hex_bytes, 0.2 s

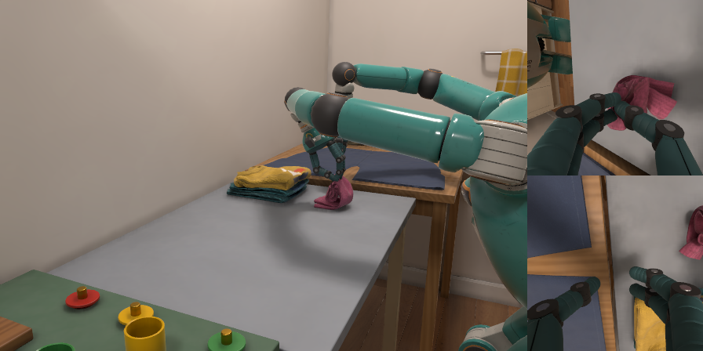R 241 297 1410, -1 100 1, -46 0 -89, 34, tips 0 -27 145, 12 25 147, -12 25 147. L 199 330 1220, 45 87 -21, -79 50 36, 0, tips 0 8 144, 12 -1 145, -12 -3 147. Base. Camera 425, 0 26 97, 100 1 0

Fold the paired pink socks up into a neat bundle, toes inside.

800800800800800800BA38008008008008008008008008007F47E08208738037FFFFF800800800800800800800800800800800800
